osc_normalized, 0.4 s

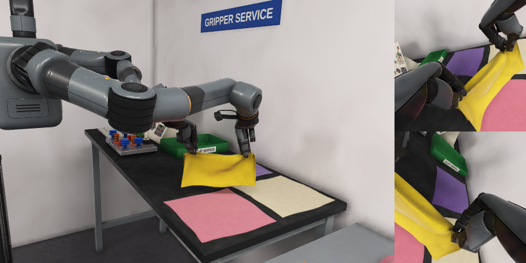R 656 -310 163, 18 -9 -98, 50 87 1, 0, tips 17 29 123, 23 45 123, 6 42 121, -14 43 56. L 493 -235 160, 17 -12 -98, -77 -64 -6, 0, tips 15 -54 118, 24 -55 124, 6 -62 123, -14 -43 56. Base. Camera 64 -1058 452, 47 85 -24, 88 -47 4

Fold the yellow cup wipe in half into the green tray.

[0.003, 0.013, -0.002, 0.000, 0.000, 0.000, 1.00, 0.000, 0.000, 0.000, 0.000, 0.000, 0.000, 0.000, 0.000, 0.000, 0.000, 0.000, 0.000, 0.004, 0.010, 0.000, 0.000, 0.000, 0.000, 1.00, 0.000, 0.000, 0.000, 0.000, 0.000, 0.000, 0.000, 0.000, 0.000, 0.000, 0.000, 0.000, 0.224, 0.017, 0.245]
